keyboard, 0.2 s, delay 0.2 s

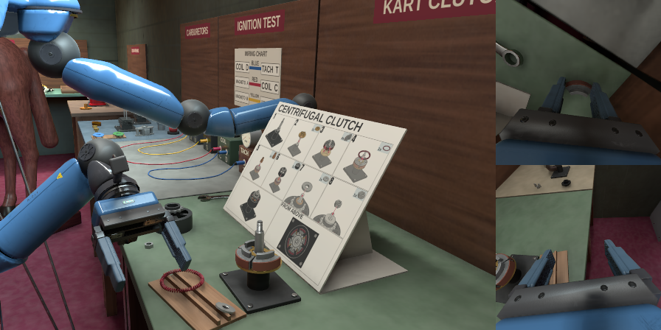R -131 300 552, 51 54 -67, -80 0 -60, 90. L 161 366 1220, 0 100 0, 74 0 68, 46. Base. Camera 1234, 0 25 97, 100 -2 0

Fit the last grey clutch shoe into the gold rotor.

L> x17
